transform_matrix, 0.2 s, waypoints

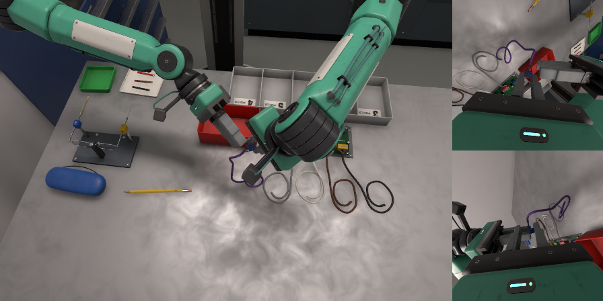R 697 58 182, 61 62 -49, -39 -30 -87, 28. L 703 97 176, -39 -30 -87, -67 -55 50, 14. Camera 1028 59 744, -48 -4 -88, -1 100 -4
right matrix: 0.687 -0.394 0.611 0.697 -0.724 -0.300 0.621 0.058 -0.061 -0.869 -0.491 0.182; gripper: 0.028
left matrix: 0.629 -0.671 -0.393 0.703 -0.777 -0.551 -0.304 0.097 -0.013 0.497 -0.868 0.176; gripper: 0.014

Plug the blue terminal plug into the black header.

right matrix: 0.687 -0.393 0.610 0.684 -0.724 -0.301 0.621 0.030 -0.061 -0.869 -0.491 0.203
left matrix: 0.682 -0.640 -0.353 0.693 -0.730 -0.624 -0.280 0.103 -0.041 0.449 -0.893 0.172; gripper: 0.000
